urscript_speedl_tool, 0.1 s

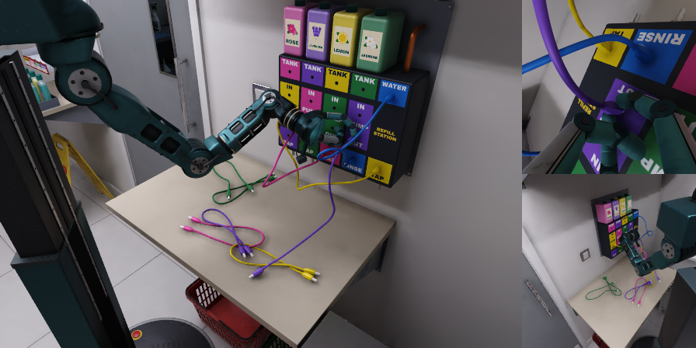R 237 487 880, 96 28 -6, 8 -6 99, 23, tips 0 30 106, 16 9 152, -10 6 148. Base. Camera 1713, -1 56 83, 100 2 0

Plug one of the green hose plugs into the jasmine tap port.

speedl(in_tool([-0.003, 0.008, -0.003, 0.00, 0.00, 0.00]), a=5)
rq_move(241)
set_thumb([0.000, 0.000, 0.000])
set_index([0.088, 0.049, 0.060])
set_middle([-0.084, 0.047, 0.048])
set_base([-0.001, 0.000, -0.01])
